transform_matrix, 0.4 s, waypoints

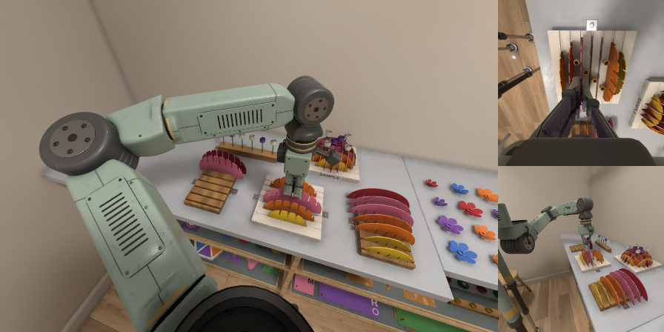R 560 -141 109, -2 -5 -100, 93 -36 0, 1. Base. Camera 238 -5 514, 72 -4 -70, -6 -100 0
matrix: 0.355 0.934 -0.022 0.560 0.933 -0.356 -0.046 -0.141 -0.051 -0.004 -0.999 0.109; gripper: 0.001
base: 0.000 0.000 0.000

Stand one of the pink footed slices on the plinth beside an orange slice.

matrix: 0.356 0.934 -0.021 0.561 0.933 -0.356 -0.046 -0.140 -0.050 -0.004 -0.999 0.103; gripper: 0.000
